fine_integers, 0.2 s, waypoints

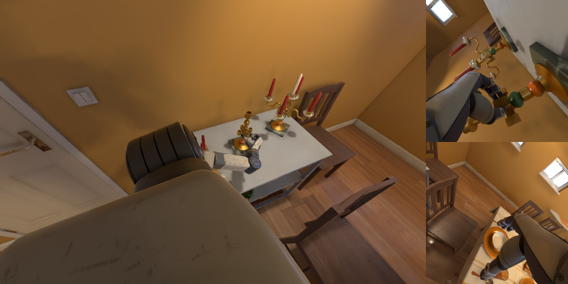R 487 -391 1321, 0 0 -100, 100 0 0, 96, tips 15 -12 123, 21 106 124, 4 106 125, -13 107 122, -28 104 102. L 517 542 930, 3 100 -9, -100 3 0, 18, tips 15 -28 125, 23 -62 126, 7 -59 126, -10 -41 66, -22 -39 60. Base. Head 66 50. Camera 81 71 1600, 26 59 -77, 92 -40 0
48742,-39055,132105,-22210,-22215,-5,9600,1493,-1203,12307,2112,10564,12424,394,10632,12533,-1255,10668,12163,-2815,10435,10223,51707,54246,93014,-12516,12909,11470,1764,1537,-2756,12463,2335,-6161,12568,657,-5879,12634,-1017,-4052,6612,-2160,-3907,5970,0,0,0,11587,8725

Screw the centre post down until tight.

48756,-39059,132096,-22209,-22219,-4,9600,1492,-1200,12307,2112,10562,12425,393,10631,12533,-1256,10666,12164,-2815,10434,10224,51680,54268,93000,-12519,12906,11479,1569,1541,-2725,12448,2335,-5561,12568,649,-5878,12596,-1020,-4053,6610,-2163,-3916,5932,-2,1,3,11575,8723
